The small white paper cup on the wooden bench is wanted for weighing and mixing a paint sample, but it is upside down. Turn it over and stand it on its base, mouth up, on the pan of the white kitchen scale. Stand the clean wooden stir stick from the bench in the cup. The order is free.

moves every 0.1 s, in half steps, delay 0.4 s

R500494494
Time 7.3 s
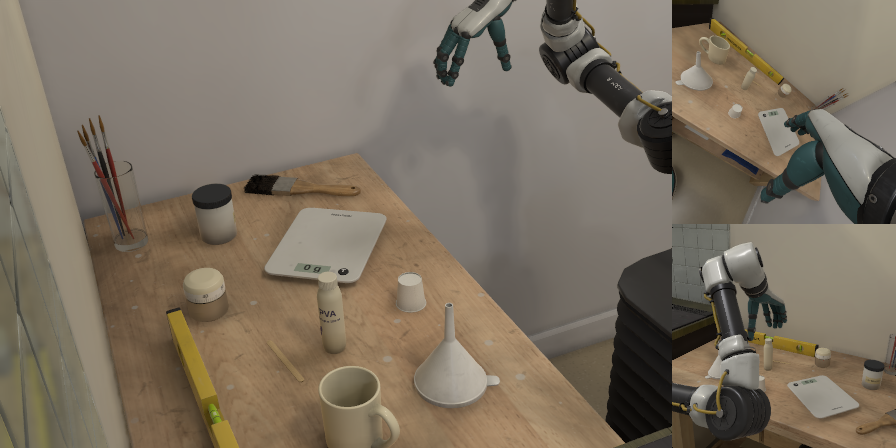C531 R551636605500600500407500462096t515488623i521606624m504606625r487607622l472604602e605650654

hold
Ri501500500r500489501l500498501
R500492497i502500500m501500500r500458494l502476507
Rm502500500r502436467l506446496
Rm502500500r503448447l507438468
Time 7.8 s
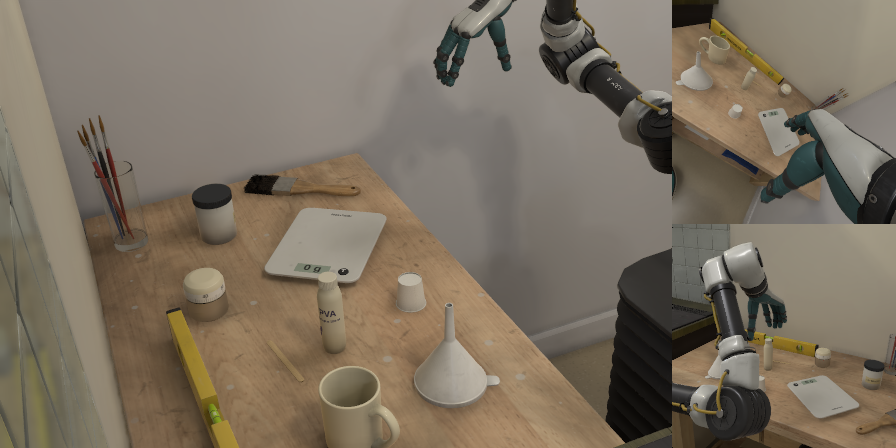C531 R551636605500600500407500462096t515488623i521606624m504606625r487606622l472604602e604650654

Ri501500500r502476454l504461454
Rr501496475l502487462
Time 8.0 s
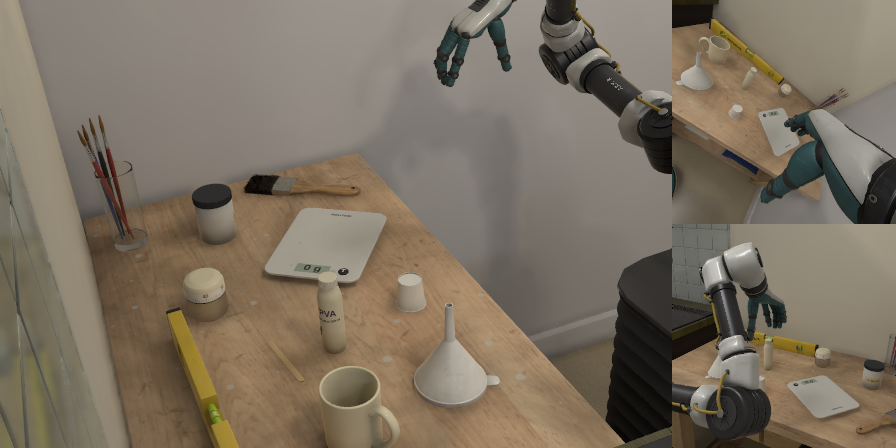C531 R551636605500600500407500462096t515488623i522605624m504606625r487592623l472599605e604650654

Rr500500493l500501483
Rt500501500i500499500m500499500r500500496l501500495
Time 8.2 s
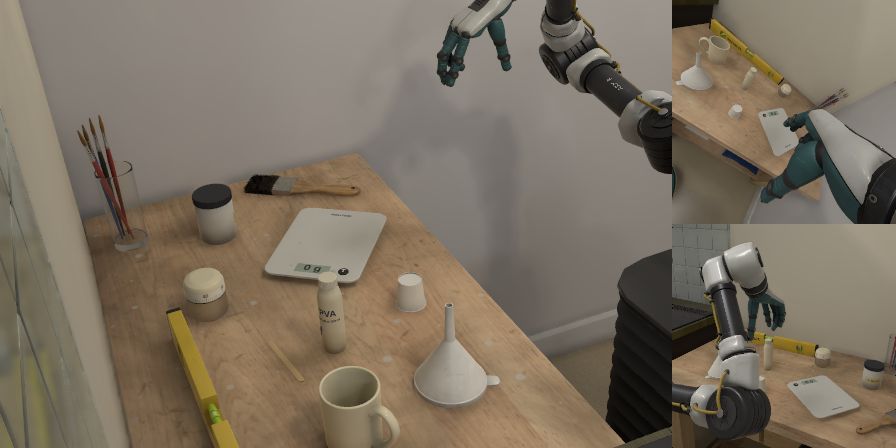C531 R551636605500600500407500462096t515488623i523606624m506606625r489543592l477551599e605650654

R488498492499500499500t500512501i500485501m500488500l501500498e500498500
R469504490496498498500i500485501r500500499e503492500
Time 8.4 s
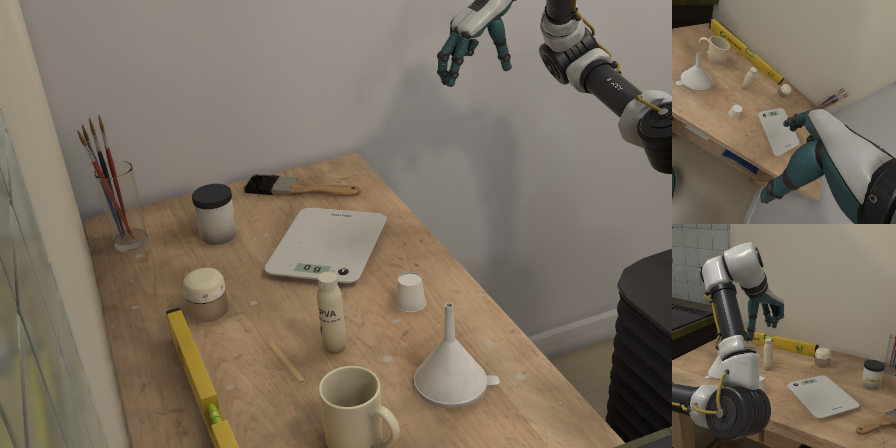C531 R551636605500600500407500462096t515488623i524605624m506606625r490540570l478539566e605650654

R450512486492496497500t500513501i500488500m500488500l500500499e479506495
R435518481488494495500t500505500m500495500e426546477
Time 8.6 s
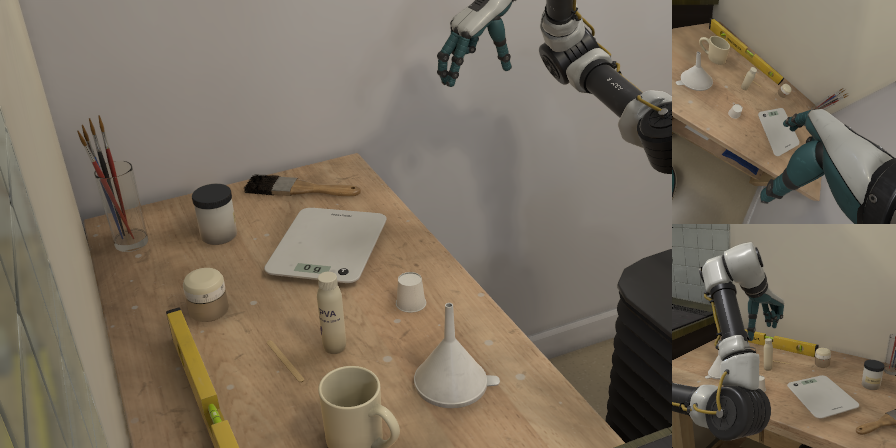C531 R551636605500600500407500462096t515489623i524604625m506606625r490540567l479539561e605650654

R421528474481492493500t500504500m500495500e406562466
R410538468477490489500t500509501i500496501r500500499l500500499e414564461
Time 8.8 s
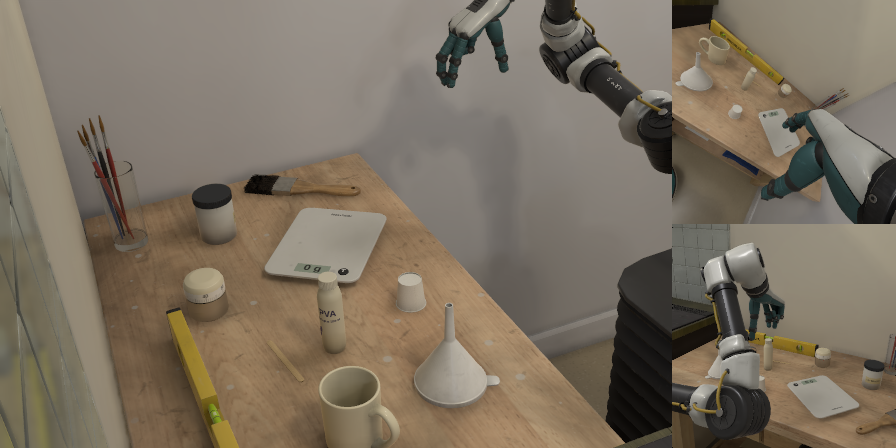C531 R547638605501600498408500462080t515499624i524591625m506596625r490540566l479539560e605649654

R411548464474490486500t500502500i500501500r500501500l501500500e430558461
R415552458471488486500i500501500e439558458
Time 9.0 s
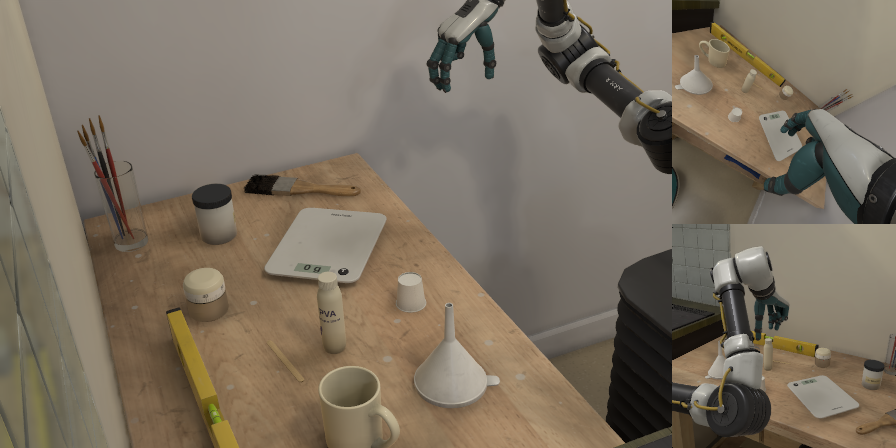C531 R542639603503600494408500460074t515502624i523589625m506593625r490540566l479539560e599652653

R423556459468488485500e449556457
R430558458470488484500
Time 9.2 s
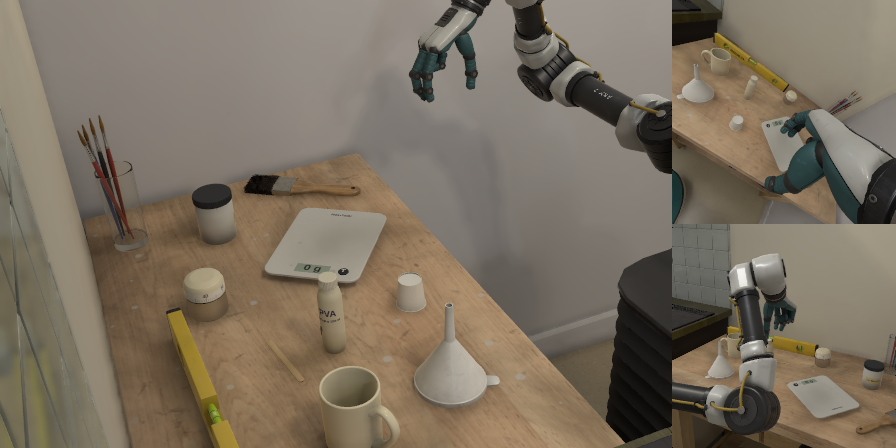C531 R533644600507599486410500457070t515504624i523589625m506590625r490540566l478539560e589660648

R439564455468488483500t500499500
R445568453468486483500
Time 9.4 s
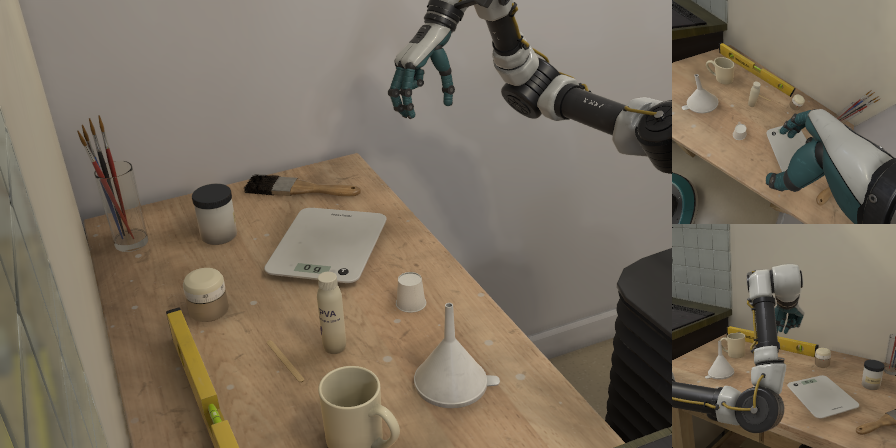C531 R523650596514596476412501453069t515506625i524589625m506590625r490540566l479539560e582666643

R453572453470488481500
R460576450471488480500
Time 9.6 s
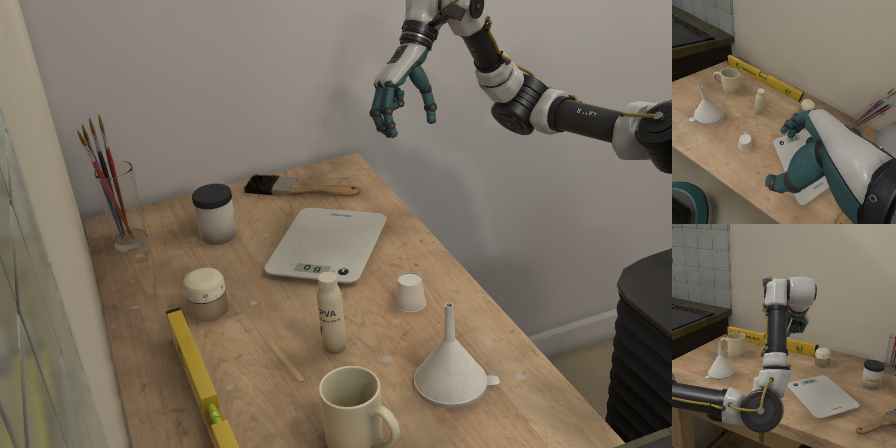C531 R516656591521592466414501449070t515505624i524590625m506590625r490541566l479539560e576672638

R471582446473488479500
R478588442474488480500
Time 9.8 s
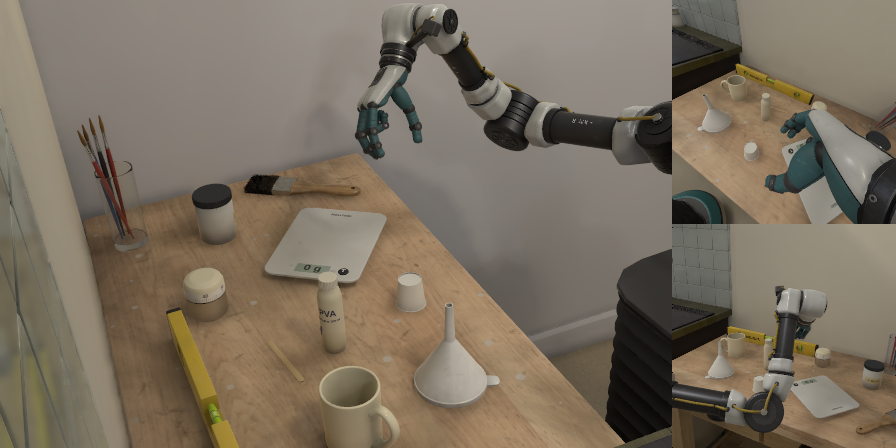C531 R510663586529585457417500444071t515504624i524590625m506590625r490541566l479539560e573678634

R489588443477490483500
R500588443480490486500
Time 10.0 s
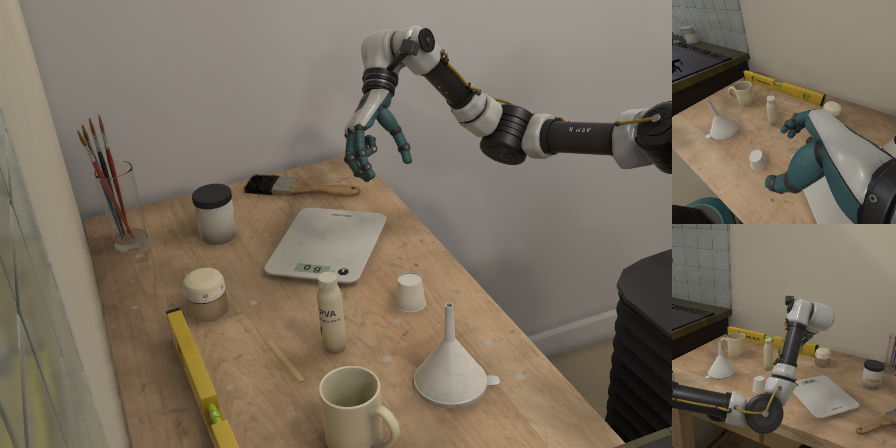C531 R506671580538578450420500441071t515504624i524590625m506590625r490541566l479539560e570683629

R511578452488494489500
R519566459495498494500
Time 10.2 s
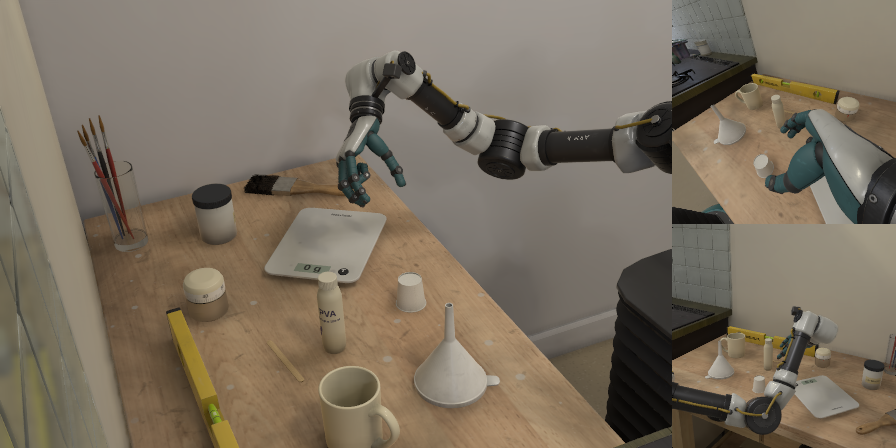C531 R503683573548567443423501436071t515504624i524590625m506590625r490541566l479539560e568689624

R522550467
R520536477
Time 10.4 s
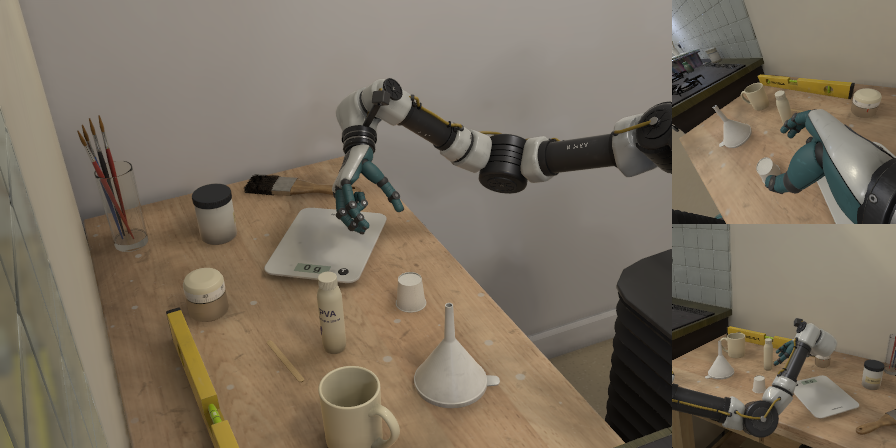C531 R503690568552562441425500434071t515504624i524590625m506590625r490541566l479539560e569695621

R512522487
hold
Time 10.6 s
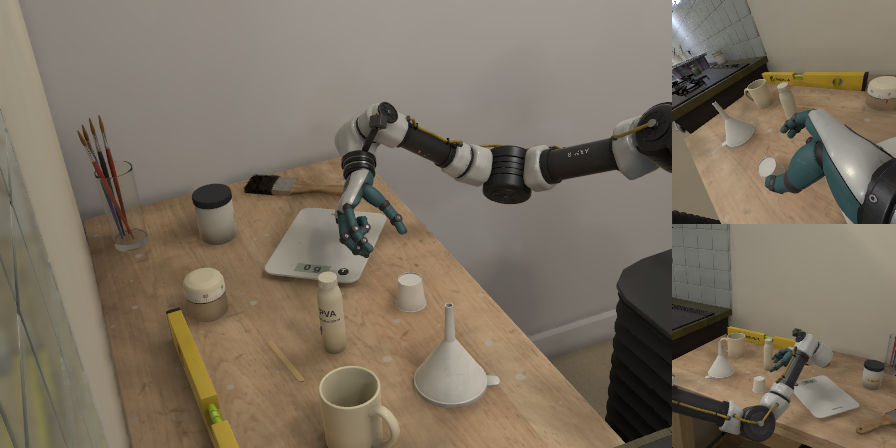C531 R505699563555559440426501433071t515504624i524590625m506590625r490541566l479539560e570699620

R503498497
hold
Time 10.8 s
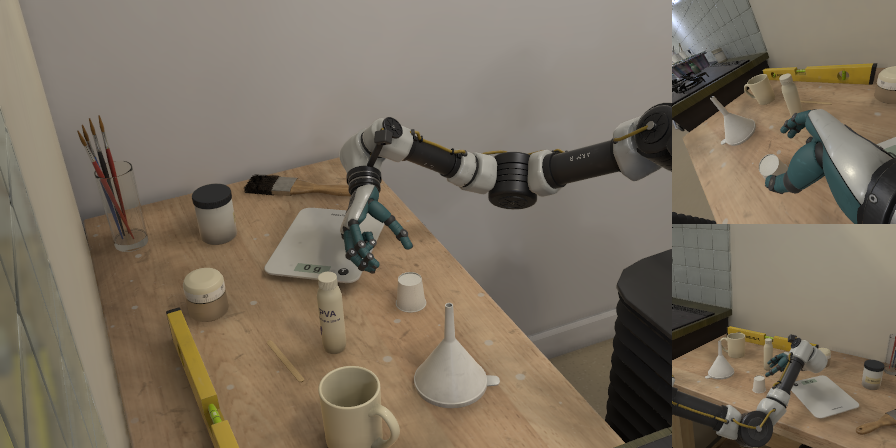C531 R506702561554559440426501433071t515504624i524590625m506590625r490541566l479539560e573702620

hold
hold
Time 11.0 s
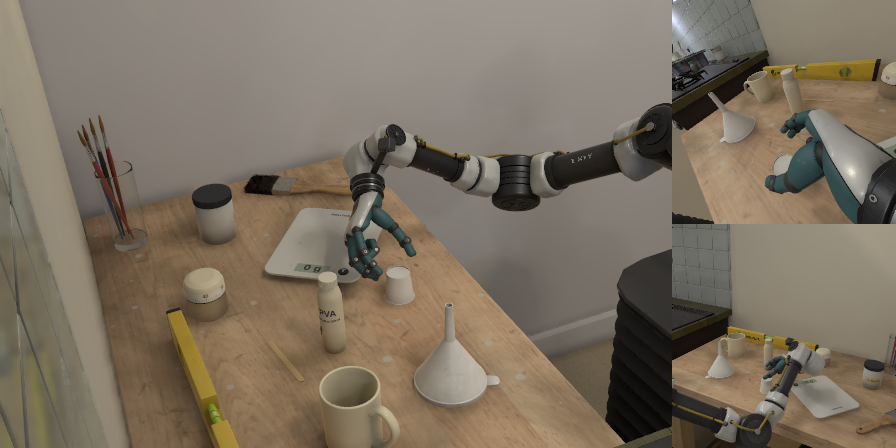C531 R507704561554559440426501433071t515504624i524590625m506590625r490541566l479539560e573703620

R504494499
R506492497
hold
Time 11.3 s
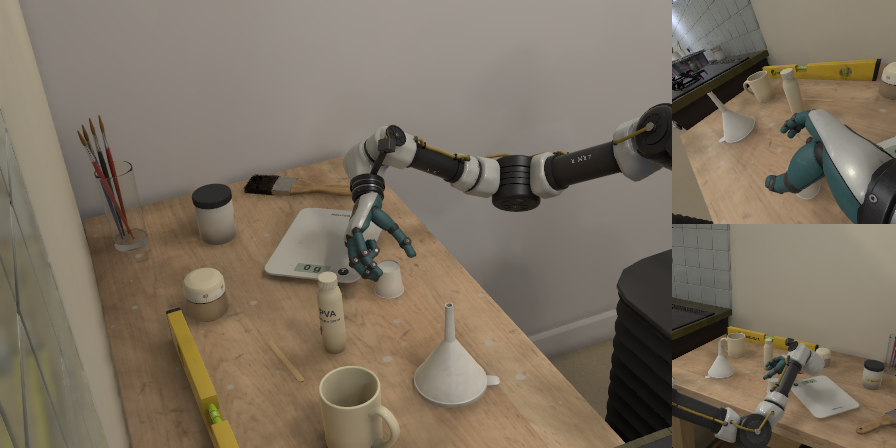C531 R507704561554559440426501433071t515504624i524590625m506590625r490541566l479539560e573703620

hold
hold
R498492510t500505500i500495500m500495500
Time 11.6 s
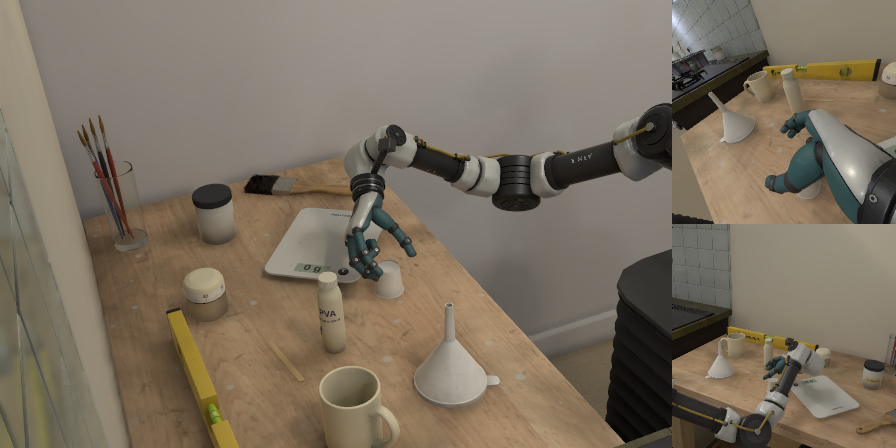C531 R507703560554559440426501433071t515504624i524590625m506590625r490541566l479539560e573702620

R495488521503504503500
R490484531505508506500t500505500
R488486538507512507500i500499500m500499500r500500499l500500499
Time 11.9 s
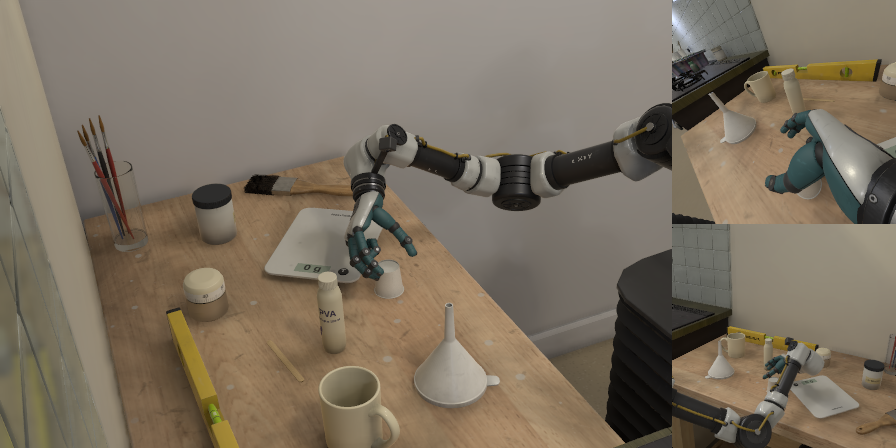C531 R507703560554559440426501433071t515504624i524590625m506590625r490541566l479539560e573702620

R488494538512518511500t500499500r500499500l499500500
R494508529515520511500t500501500i500498500m500499500r500500499l500500499
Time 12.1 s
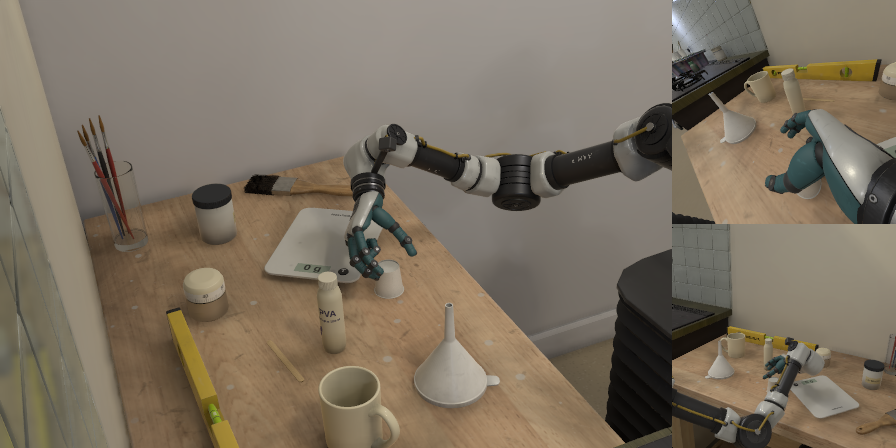C531 R507703562554559440425500433067t515506624i523587625m506587625r490541566l479539560e573701621

R502526514514516509500i500499500r500500501l500500501
R507540499508510506500t500501500
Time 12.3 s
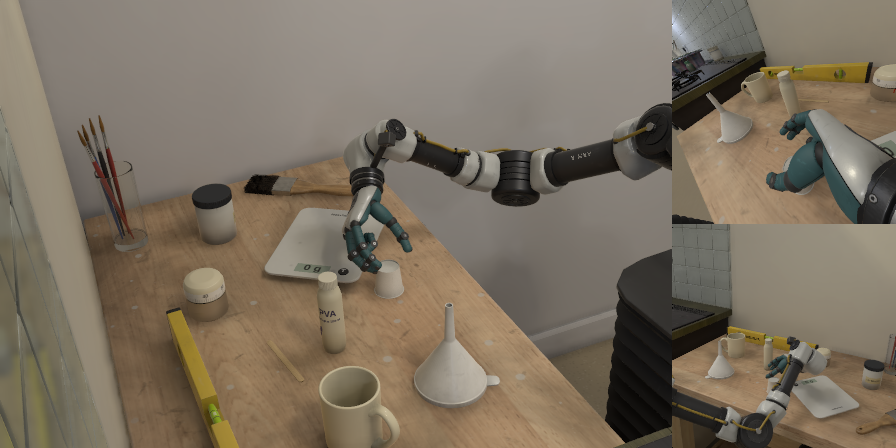C531 R505701566549562439422500437061t515509624i523585625m506585625r490541566l479539560e574699624

R509542489
R509538486
